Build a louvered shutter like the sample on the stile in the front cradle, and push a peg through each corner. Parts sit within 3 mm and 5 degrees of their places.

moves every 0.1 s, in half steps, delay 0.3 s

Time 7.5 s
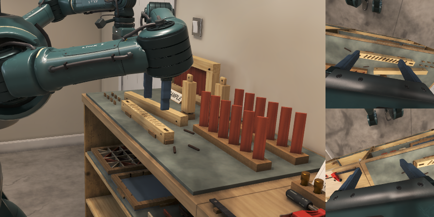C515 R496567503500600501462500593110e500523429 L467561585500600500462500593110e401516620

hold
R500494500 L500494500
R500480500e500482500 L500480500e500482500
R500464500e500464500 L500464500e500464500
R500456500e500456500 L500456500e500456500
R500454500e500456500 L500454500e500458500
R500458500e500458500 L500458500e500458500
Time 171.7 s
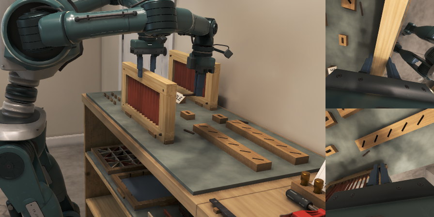C515 R528576578496600498538500408007e496513512 L485574611500600500409500458035e450501675

R500500498
hold
R500500500
hold
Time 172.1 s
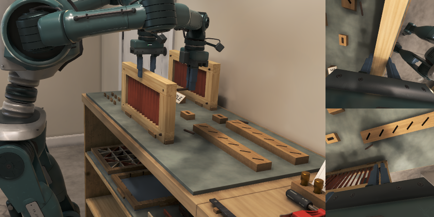C515 R524575578496600499543501410007e495512510 L485574611500600500409500458035e450501675

hold
hold
R495502495
R489502492498500502500
R491500495
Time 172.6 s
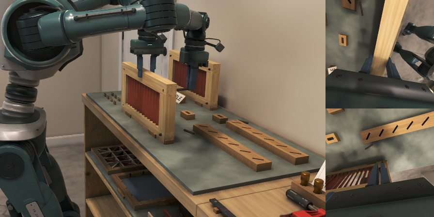C515 R524575578496600499542501409007e495512510 L485574611500600500409500458035e450501675

R494500497500500500500
R496500497
hold
R496500499
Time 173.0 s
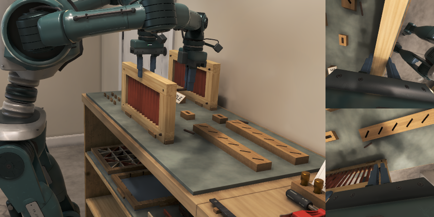C515 R522575577496600498542500409007e495512509 L485574611500600500409500458035e450501675

hold
R496500497
hold
R498500498
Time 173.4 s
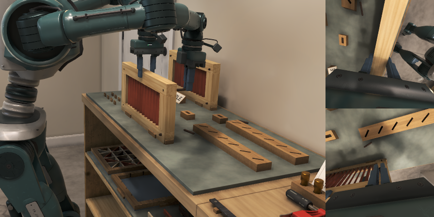C515 R521575576496600498542500409007e495512508 L485574611500600500409500458035e450501675

R496500499
R496500499
R496500497
R494500497
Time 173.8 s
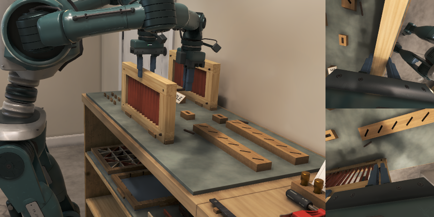C515 R520575576496600498542500409007e495512507 L485574611500600500409500458035e450501675

R492502497
hold
hold
hold
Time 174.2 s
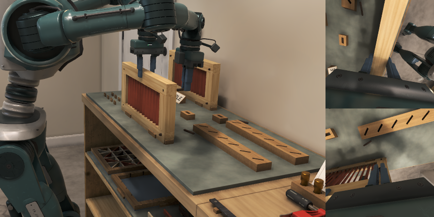C515 R519575575496600498542500409007e495512506 L485574611500600500409500458035e450501675

R513500506
R531500512
R544500520
R551500523
R546500521
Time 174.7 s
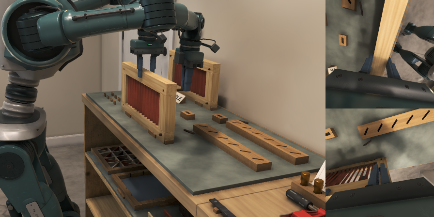C515 R521575576496600498542500409007e495512509 L485574611500600500409500458035e450501675

R534500515
R519500509
R504500503
R483500492
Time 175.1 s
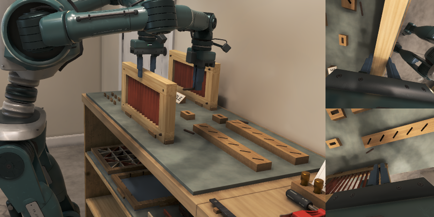C515 R531575581495600498542500409007e496514518 L485574611500600500409500458035e450501675

R466500483e497482465
R460500480e497484463
R464500485
R479500491
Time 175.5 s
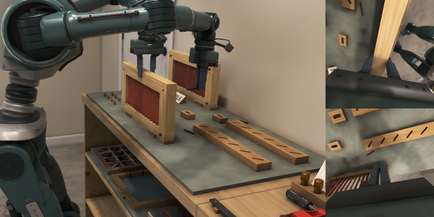C515 R530575580496600498542500409007e496513515 L485574611500600500409500458035e450501675

hold
hold
hold
hold
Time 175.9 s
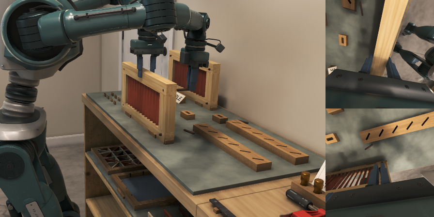C515 R524575578496600498542500409007e495512510 L485574611500600500409500458035e450501675

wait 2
R494500497
R489500494
R491500495
R492500497
